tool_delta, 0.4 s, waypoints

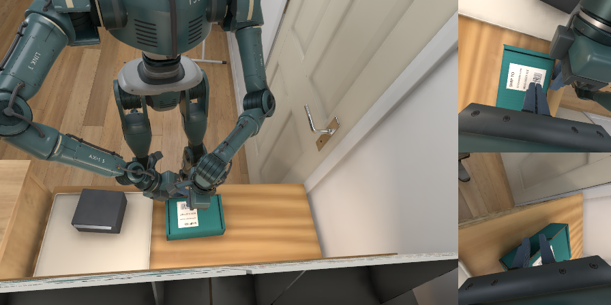R -16 827 364, 70 71 7, 71 -70 8, 19. L 8 775 316, -20 98 -3, -13 1 99, 1. Base. Camera 875, 14 83 54, 99 -16 0

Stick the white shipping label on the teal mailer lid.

R519523465500500500540 L454500457500500500558 B500500500
